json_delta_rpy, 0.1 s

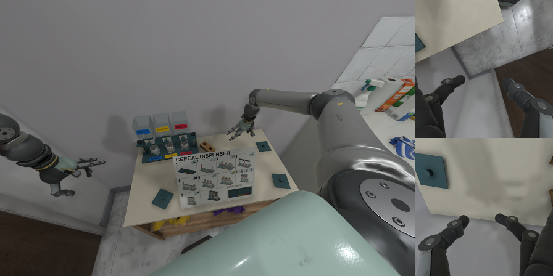R 598 -513 158, 19 -14 -97, 13 98 -12, 42, tips 0 -33 145, 23 103 129, 0 26 147, -23 102 129. L 554 331 277, 0 0 -100, -74 68 0, 60, tips 0 40 145, 23 -103 129, 0 -38 147, -23 -102 129. Base. Head -25 48. Camera 127 -34 812, 60 -28 -75, -42 -91 0

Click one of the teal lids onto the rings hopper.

{"right": {"position": {"x": -8.6, "y": -19.9, "z": -9.4}, "rotation": {"roll": 0.4, "pitch": -0.5, "yaw": -4.4}, "grip": 0.21, "thumb": {"thumb_x": 0.0, "thumb_y": 8.1, "thumb_z": -1.0}, "index": {"index_x": 0.0, "index_y": -1.9, "index_z": 1.9}, "middle": {"middle_x": 0.0, "middle_y": -9.3, "middle_z": -3.0}, "ring": {"ring_x": 0.0, "ring_y": -4.0, "ring_z": 3.7}}, "left": {"grip": 0.49}}
